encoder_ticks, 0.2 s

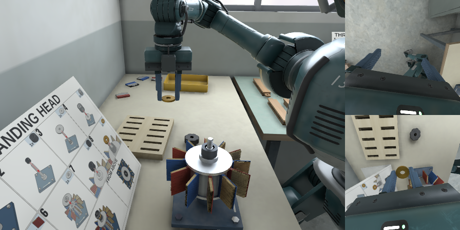R joints 122 41 -101 106 -64 95 -22, 410 -162 205, -1 -2 -100, -100 8 0, 34. L joints 140 25 66 116 50 70 94, -3 561 175, -1 0 -100, 84 -54 -1, 110. Torso joints 283. Base. Camera 472 428 449, -11 -88 -45, -99 12 0
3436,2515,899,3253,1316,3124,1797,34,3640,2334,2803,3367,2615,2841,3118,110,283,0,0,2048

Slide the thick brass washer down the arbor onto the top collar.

3443,2418,921,3275,1355,3083,1909,21,3640,2334,2802,3366,2614,2842,3118,110,282,0,0,2048
